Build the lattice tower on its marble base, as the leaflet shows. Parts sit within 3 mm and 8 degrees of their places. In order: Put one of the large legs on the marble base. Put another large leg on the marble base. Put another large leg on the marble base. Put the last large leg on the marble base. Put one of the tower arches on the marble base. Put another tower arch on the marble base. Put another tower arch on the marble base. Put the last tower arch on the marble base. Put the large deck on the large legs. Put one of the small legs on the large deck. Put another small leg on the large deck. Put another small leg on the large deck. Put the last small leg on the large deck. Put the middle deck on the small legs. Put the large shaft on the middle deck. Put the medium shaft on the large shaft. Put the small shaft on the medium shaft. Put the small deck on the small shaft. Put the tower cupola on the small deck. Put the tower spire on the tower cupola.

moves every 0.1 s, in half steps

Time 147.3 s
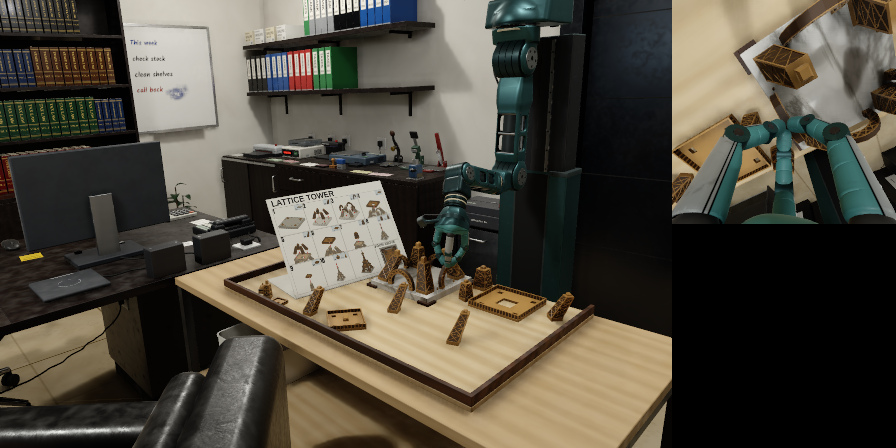C516 R571628584492600505532498595002t500493651i511507651m493504651e630580641

hold
hold
hold
Rt500499500i498499499m502499499
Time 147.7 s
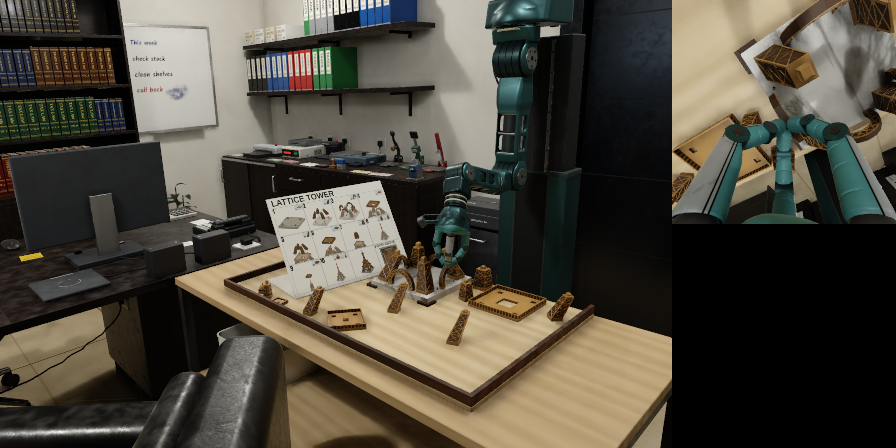C516 R571628584492600505532498595003t500492651i511507651m493504651e630580641

hold
Rm502499500
R500500500
Rt500502499i497498499m503498499
Rt500506498i493496497m507496496
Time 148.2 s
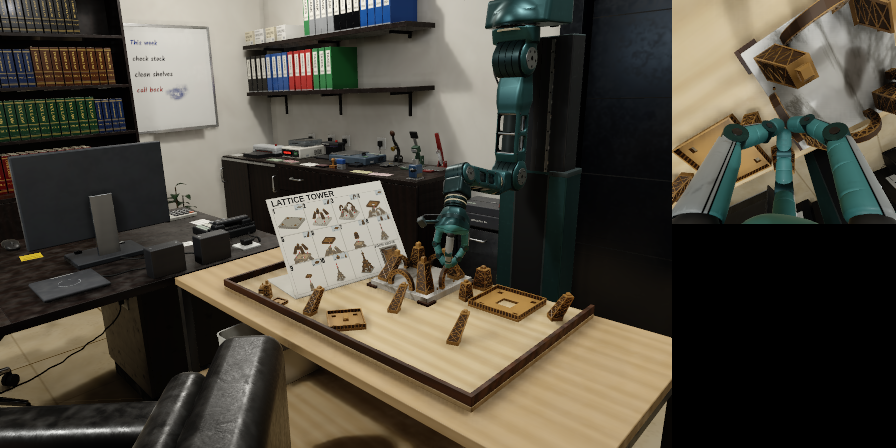C516 R571628584492600505532498595003t500492651i511507651m493504651e630580641

Rt500506497i492496496
Rt500501500i498499499m502499499
hold
R495498497506502499500
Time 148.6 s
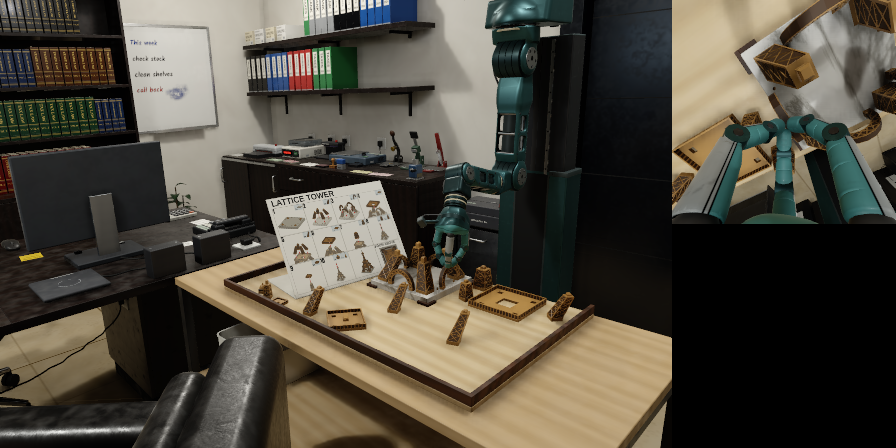C516 R571628584492600505532498595003t500492652i511507652m493504651e630580641

R487494490513504498500
R483494485517504496500
R483498485517504496500
R489500491513502498500
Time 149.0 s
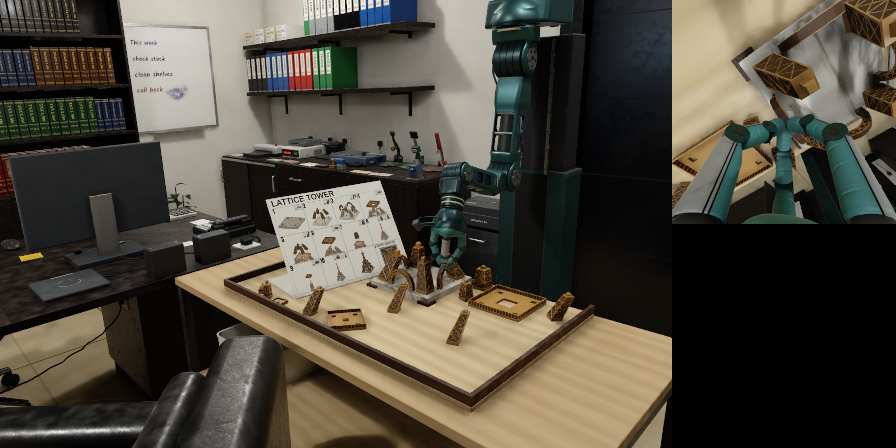C516 R568627581495598517535486593003t500492652i511506651m492504652e624579634

hold
hold
hold
R500500500
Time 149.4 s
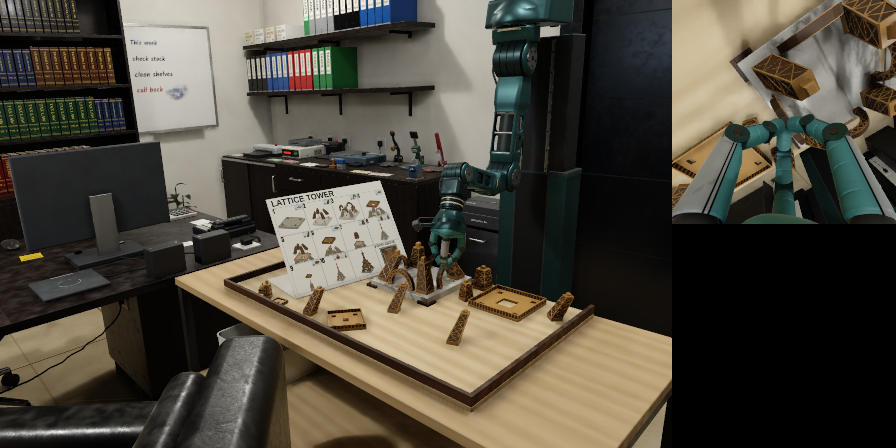C516 R568627581495598518535485593003t500492652i511506651m493504652e623579633

hold
hold
R498500499495506504500
R498502499492512509500
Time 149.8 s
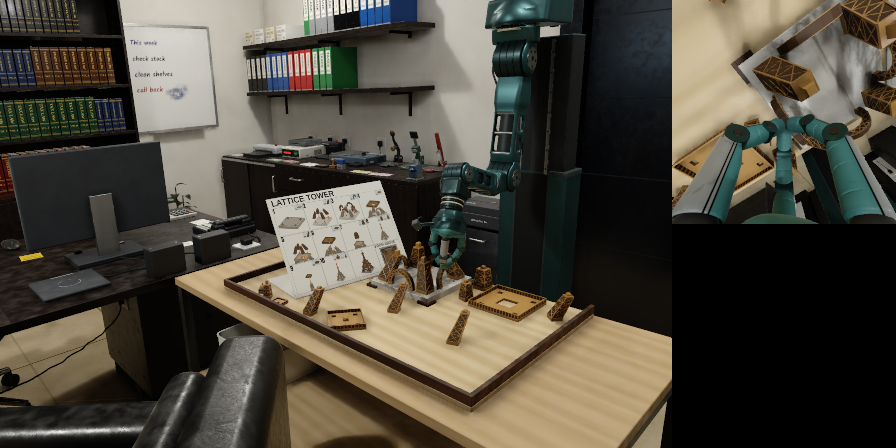C516 R568627581493599516538488592003t500492652i511506651m492504652e623579634

R500506500494510510500
R501508498496506507500
R498510499
R498512499
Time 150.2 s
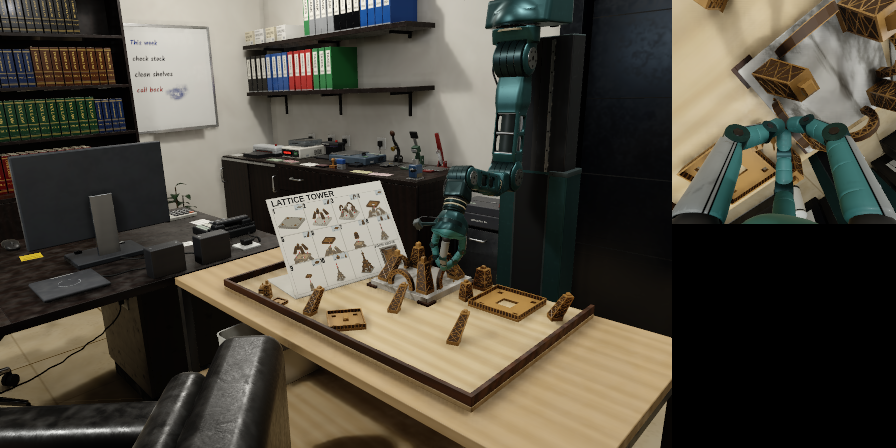C516 R568629581490599514542492590003t500492652i511506651m492504652e626580636

R498512499
R500514500
R500510500
hold
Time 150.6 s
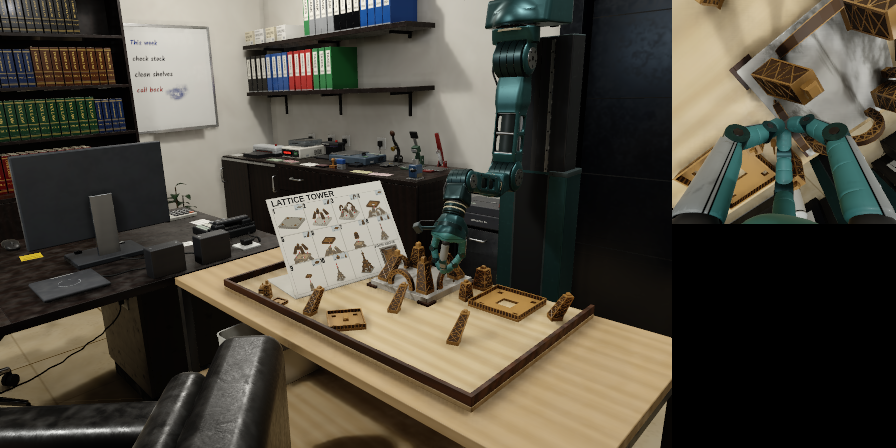C516 R568631581490599514542492590003t500492652i511507651m492504652e626580636

hold
hold
hold
R500492500
R500484500499500502500
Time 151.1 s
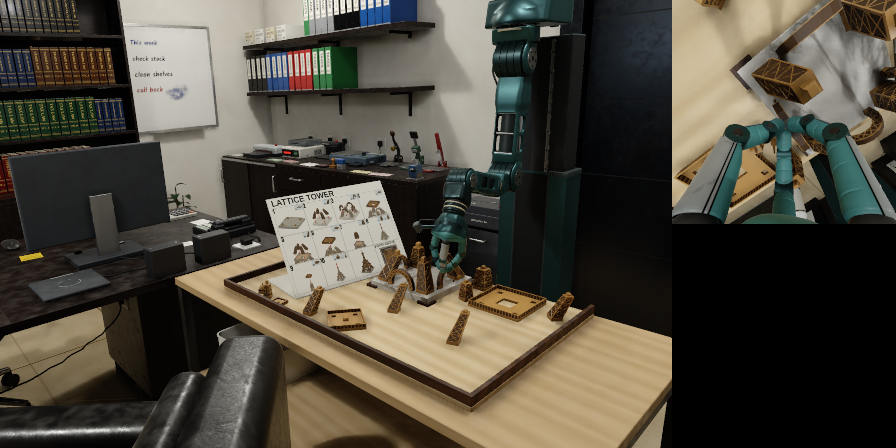C516 R568630581490599514542492590003t500492652i511507651m492504652e626580636

R499486497498498508500
R501492498499494513500
R501494498497492517500
R501496498497492517500
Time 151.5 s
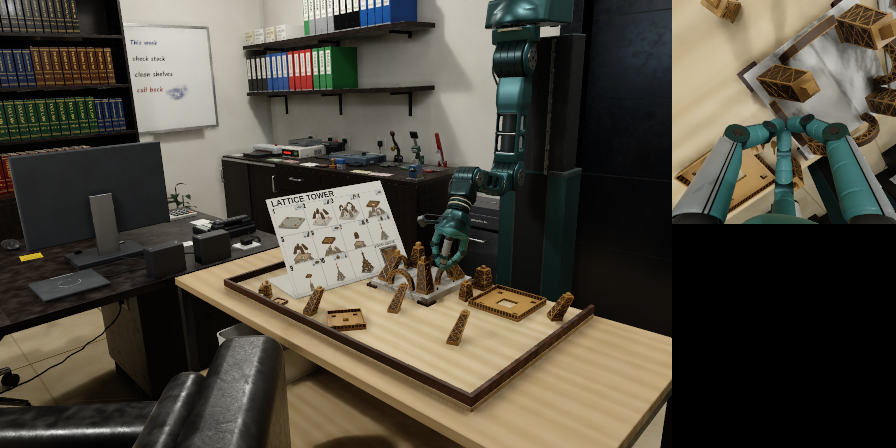C516 R567628580480597511538498592003t500492652i511507651m492504652e629580639

R501498498498494511500
hold
R498500499
hold
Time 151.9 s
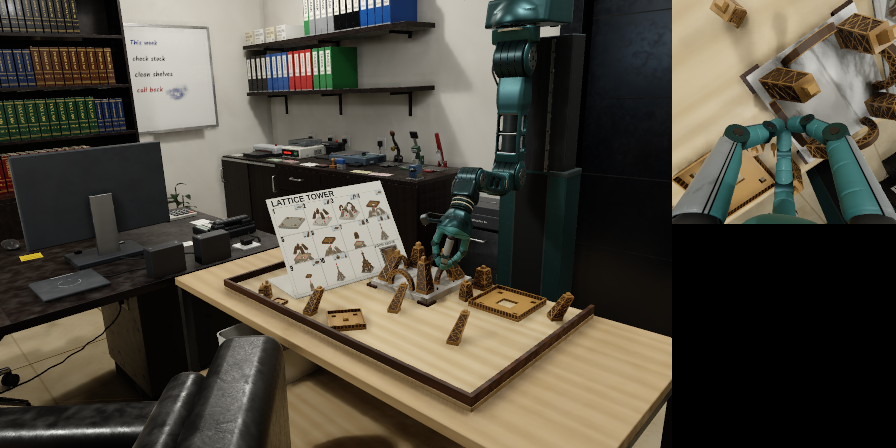C516 R567628580476597510537499593003t500492652i511507651m492504652e630580640

hold
hold
R498500499509504494500
R497500498515506488500
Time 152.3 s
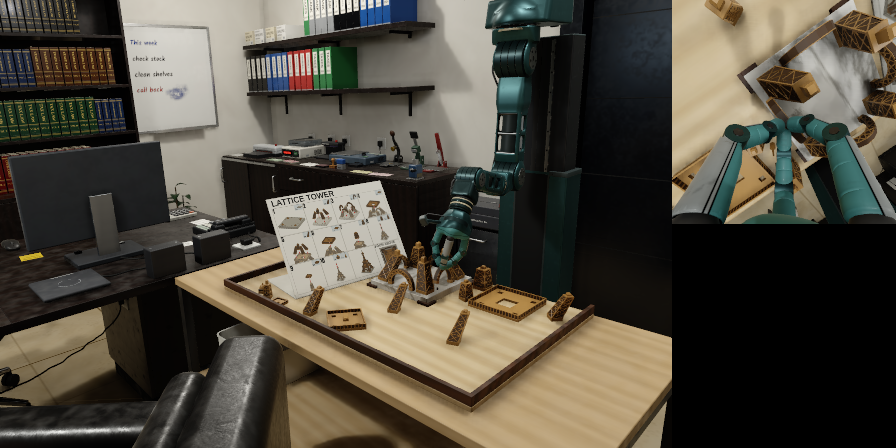C516 R567628580480597514538495592003t500492652i511507651m492504652e629580639

R495500497517508484500t500502498i497498498m504498497
R497502498517506484500t500505497i493496496m508495495
R498500499511504490500t500503498i496497497m505497497
hold
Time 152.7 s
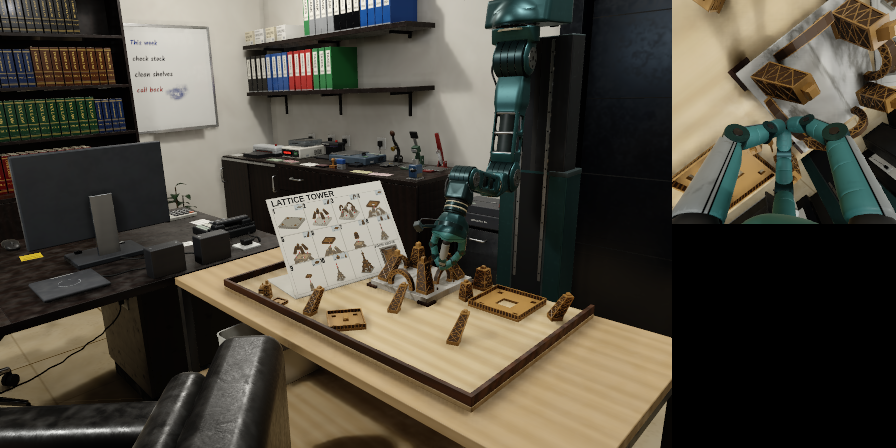C516 R567628580489596524541482590002t500493651i511506651m493504651e623579632

hold
hold
Ri495497498
hold
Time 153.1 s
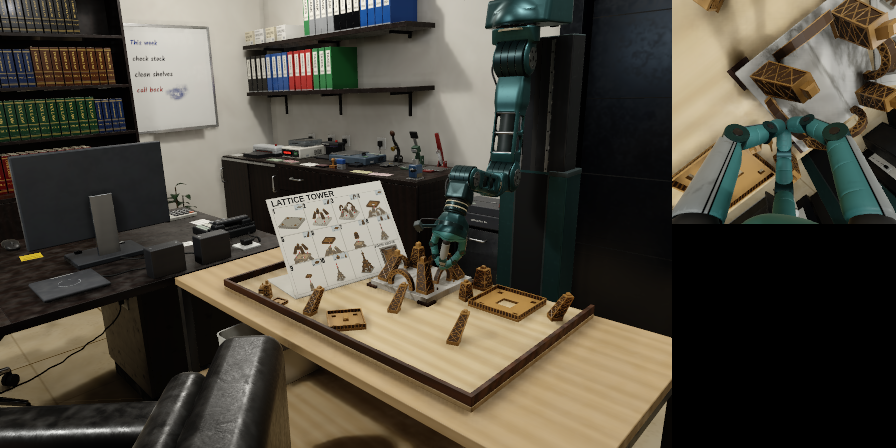C516 R567628580489596524541483590002t500493651i511506651m493504651e623579632

Rt500503499m506497497
hold
R500500500i494497497
R499504502508498495500t500503498m507496496
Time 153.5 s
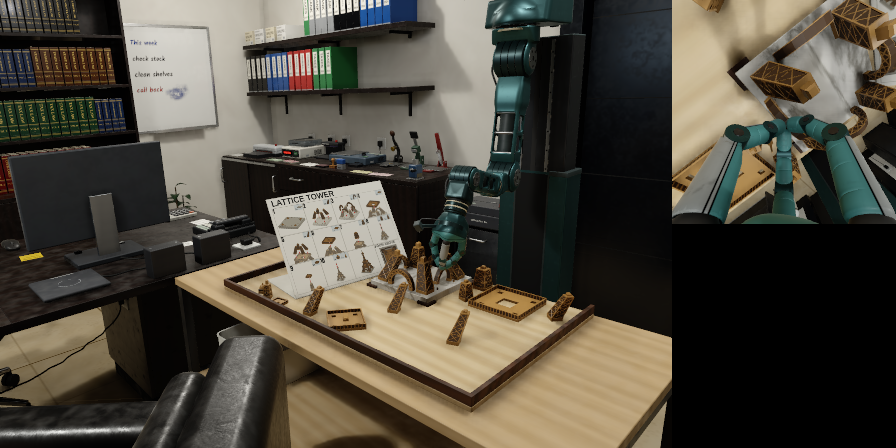C516 R567628580489596524540482590002t500493651i511506651m492504651e623579632

R497506501515496491500
R498508499514496492500
R498508499510498495500i494496496
R500508500t500504498
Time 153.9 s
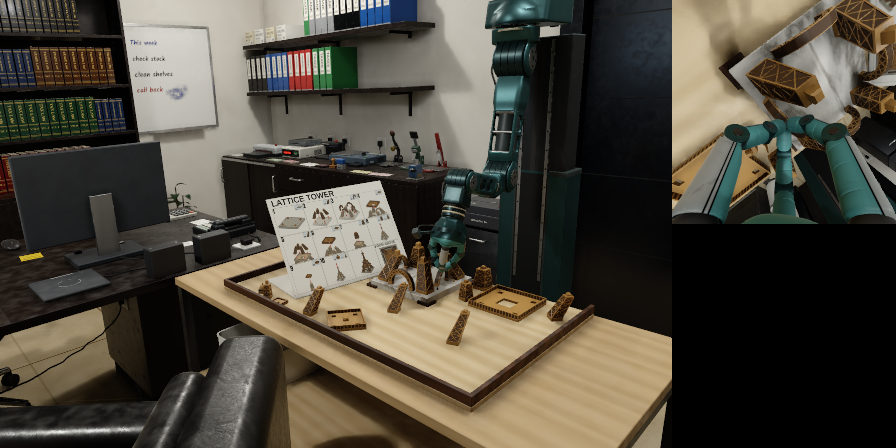C516 R566630580494594533537471588002t500493651i511506651m492504651e619578627

R502508501
R502512501i493496496m508495495
R500514500
R500510500
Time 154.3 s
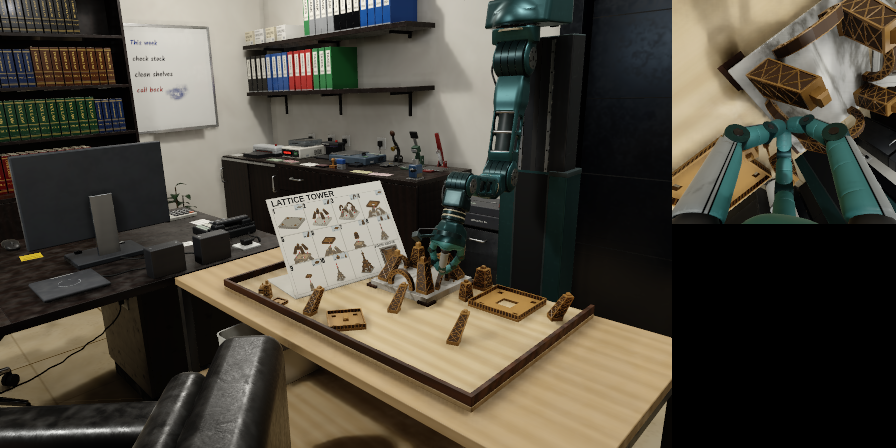C516 R566632580493594533537472588002t500494650i511506651m493504651e619578627

hold
hold
hold
Rt500501500i496498498m504498498
Rt500499500i499499499m502499499
hold
hold
Rt500501500
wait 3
Rt500502499i496498499m504498498
Rt500501499i497498499m503498498
Rt500495500i501501500m497502500
Rt500489501i506503501m491505501
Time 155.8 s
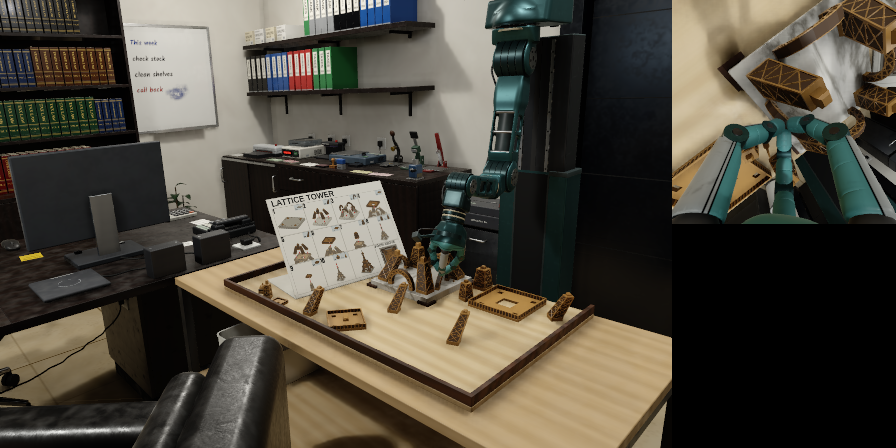C516 R566632580493594533537472588003t500491651i511506651m492504651e619578627

Rt500487502i507504502m489506502
Rt500491501i508505502
Ri506504502
Ri505503501m498501500
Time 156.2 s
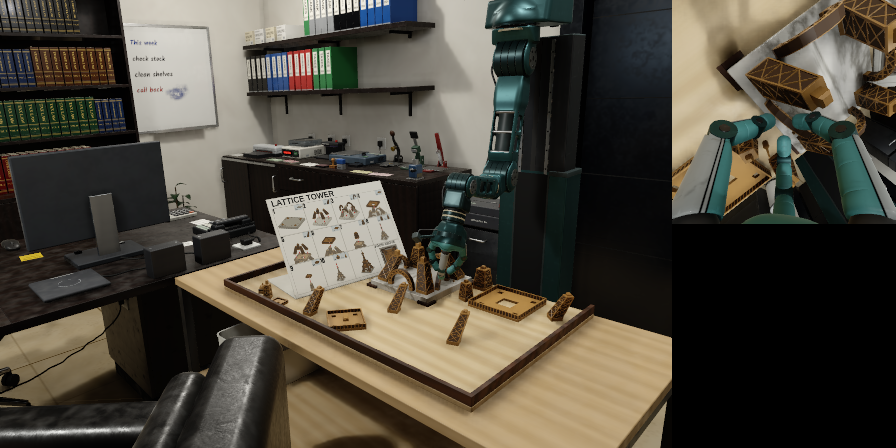C516 R567633580494594533537471588025t500479652i518511652m482510653e619578627

Ri502501501
R498496499i499500500
R498490499
R500484500
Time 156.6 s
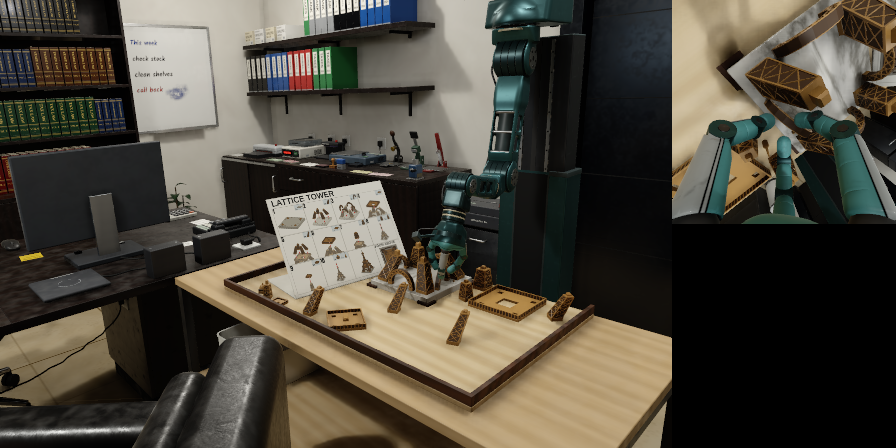C516 R567632580494594533537471588027t500479652i520511653m482511653e619578627

R500482500
R500488500i499499500
R500494500
hold
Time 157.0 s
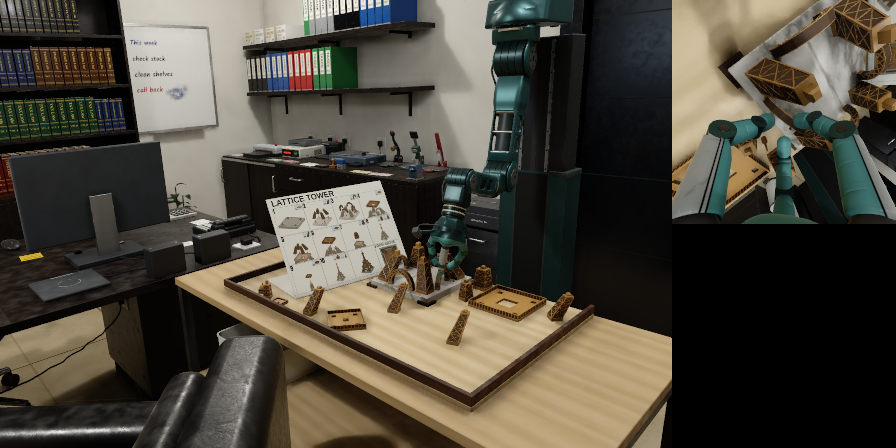C516 R567629581494594533537472588026t500479652i519511653m482511653e619578627

hold
R500494500t500497500i502501500m498501500
R502486501m497502500
R504476505494496494500
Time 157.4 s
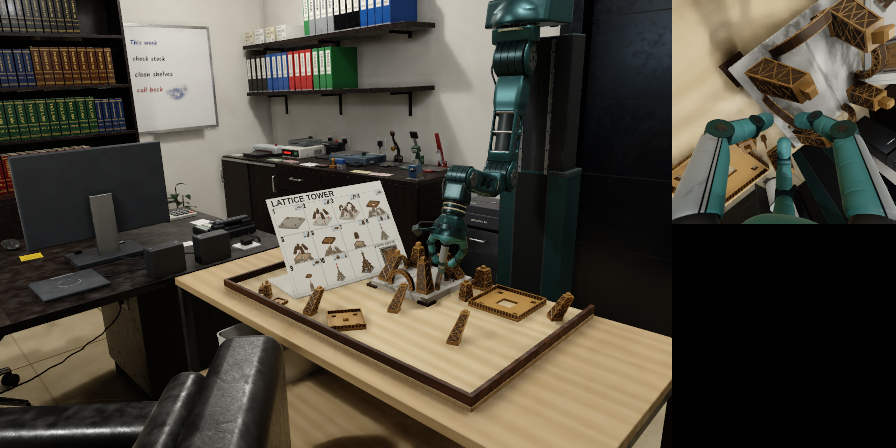C516 R567627581494594533537472589030t500476652i520511653m480512653e619578627

R510472511488490488500i502501500
R507474516481480489500
R505480519477472488500
R504486521473470490500
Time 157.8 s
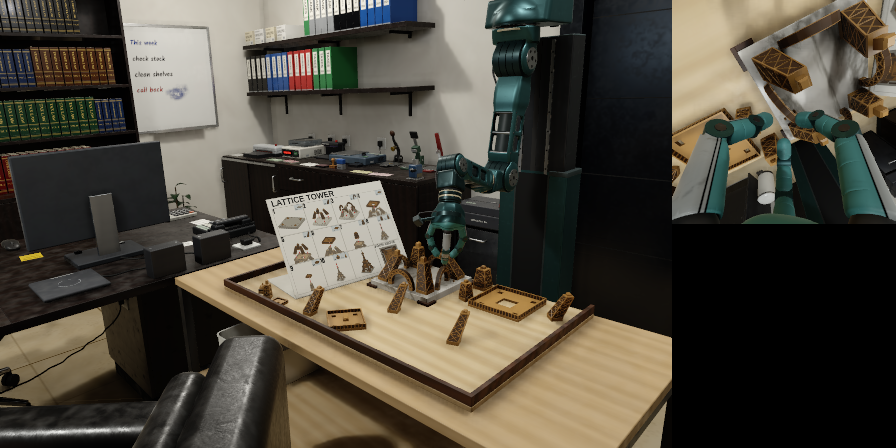C516 R568622584498598517520483597032t500476652i521512653m479512653e621579632

R502492520472472492500
R501502517477478495500
R502512513483486497500
R500516507489494498500
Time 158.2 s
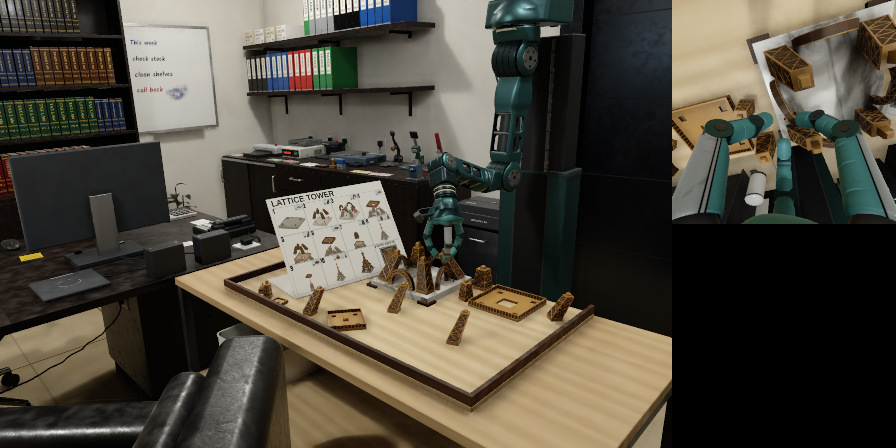C516 R569623586500600501505499600032t500476652i521512653m479512653e624579637

R501516503497498498500
hold
R498502499
hold
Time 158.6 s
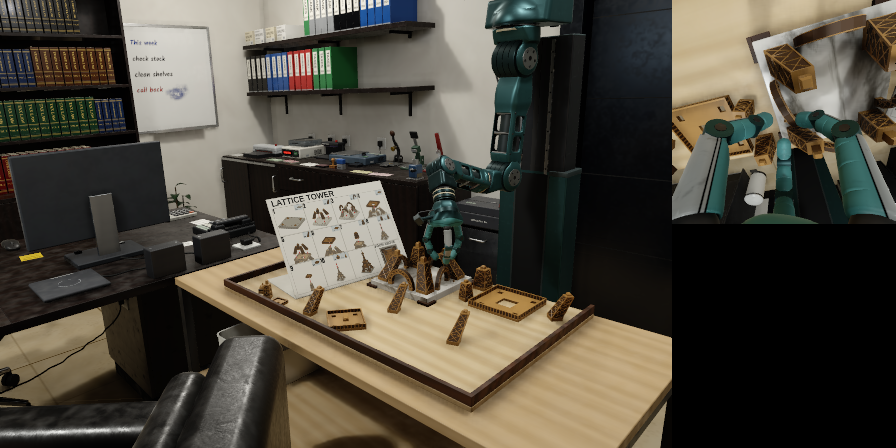C516 R569625587501600501505499600032t500476652i521512653m479512653e625580637

hold
hold
R500504500
R500510500
R500520500497500501500
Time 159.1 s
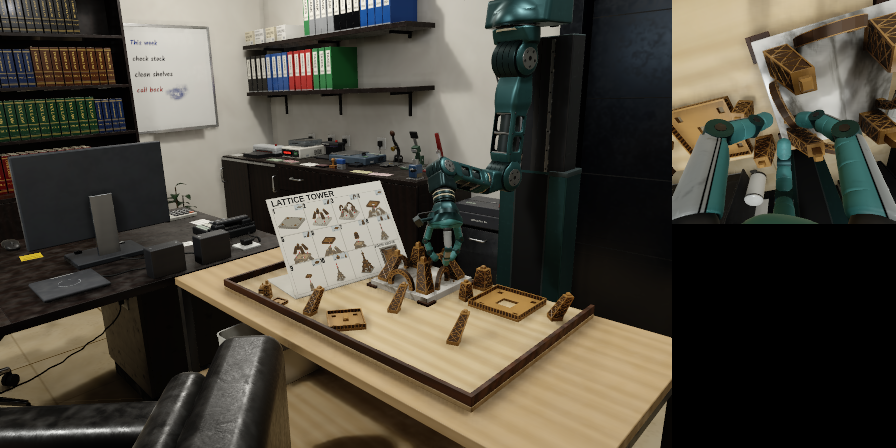C516 R569626586500600501505499600032t500476652i521512653m479512653e625580638

R498526499
R500530500
R500530500
R500522500
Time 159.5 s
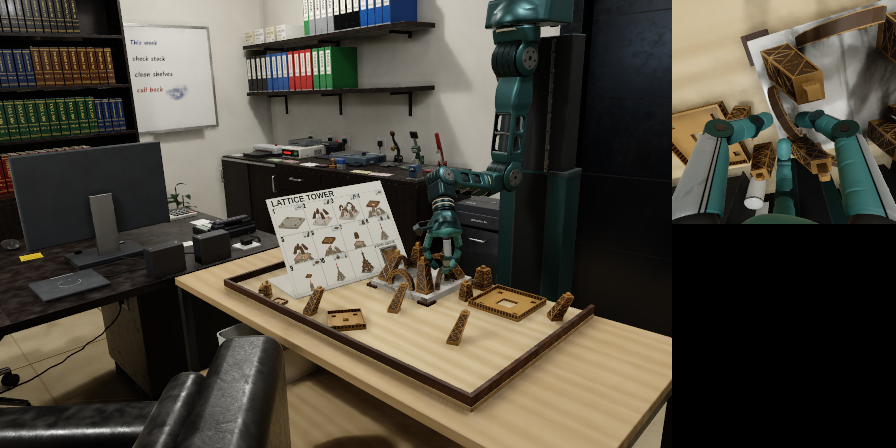C516 R569632586500600500505500600032t500476652i521512653m479512653e626580638

R500514500
hold
hold
hold
Rt500505500i495497500m505497500
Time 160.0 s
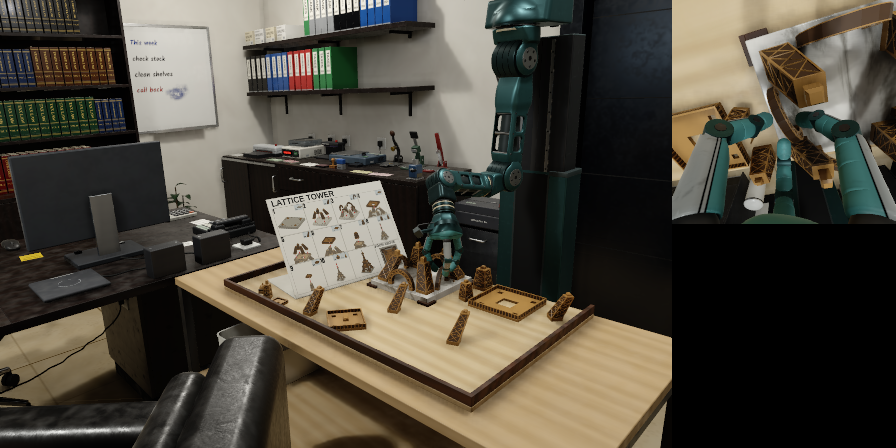C516 R569633586500600500505500600032t500476652i521512653m479512653e626580638

hold
Rt500505500i495497500
Rt500505500i494497500m505497500
Rt500505500i495497500m505497500
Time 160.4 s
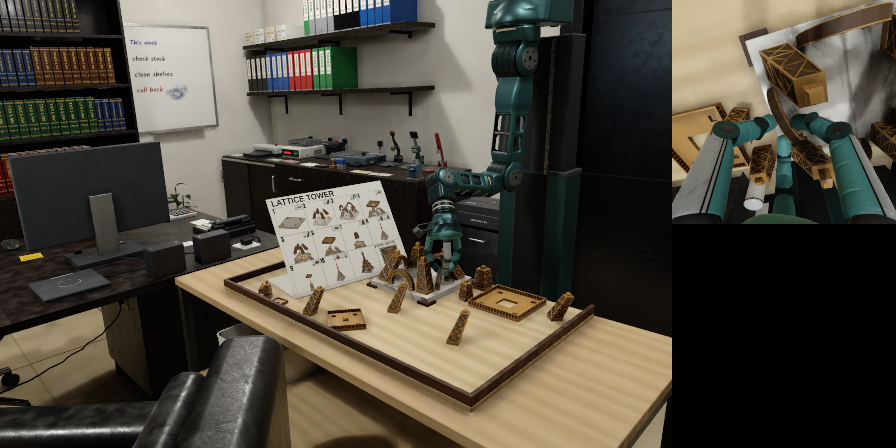C516 R569633586500600500505500600018t500483652i515509653m484509653e626580638

Rt500505500i494497499m505497500
Rt500505500i498499499m505497500
Rt500506500m501500499
Rt500506499
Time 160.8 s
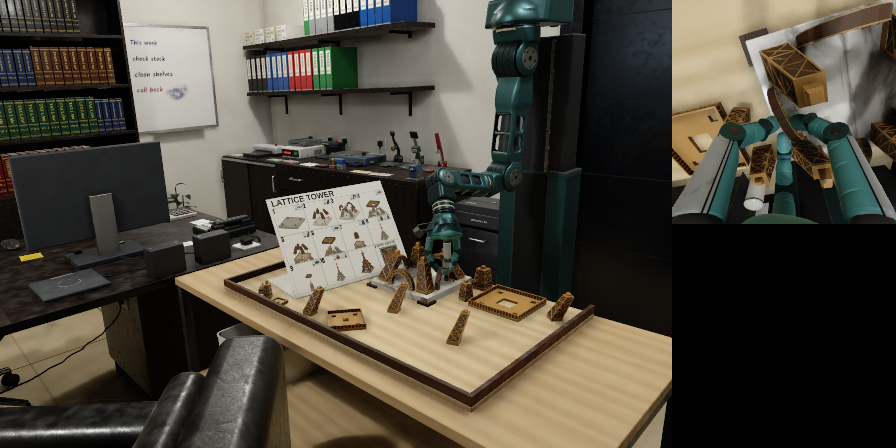C516 R569633586500600500505500600013t500487653i515509654m487507653e626580638

Rt500502499i495497498m504498498
Rt500504498i490495496m508495497
Rt500507496i486492493m512493495
R500498500
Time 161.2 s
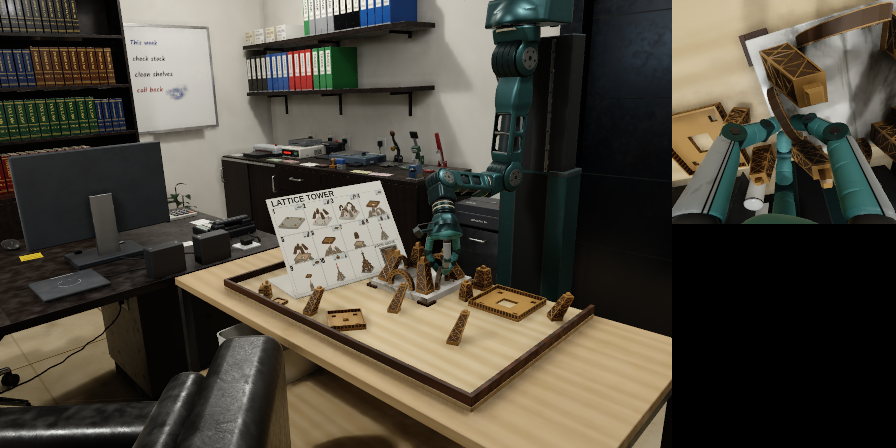C516 R569633586500600500505500600009t500489652i514508653m491505652e626580638

R500492500t500507496i488493493
R500486500
R500482500t500505497
R500478500
